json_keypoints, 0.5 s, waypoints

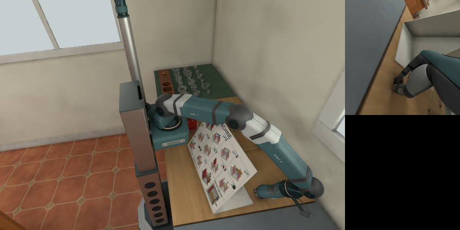R 401 -366 16, 13 33 -94, -92 38 0, 9, tips 15 28 124, 15 61 125, 6 44 72. Base. Camera -30 -721 865, 12 78 -62, 97 -21 -8
{"arm": {"points": [385.0, -405.0, 127.7, 414.5, -371.2, 15.5, 387.7, -360.2, 15.5], "thumb": [14.9, 28.1, 124.0], "index": [15.5, 60.5, 125.3], "middle": [6.2, 43.5, 71.8]}, "base": [0.0, 0.0, 0.000]}

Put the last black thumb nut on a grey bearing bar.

{"arm": {"points": [385.4, -405.2, 148.8, 410.4, -369.6, 36.5, 391.9, -362.0, 36.5], "thumb": [16.9, 47.4, 117.9], "index": [18.5, 42.1, 118.3], "middle": [6.3, 43.6, 67.3]}}
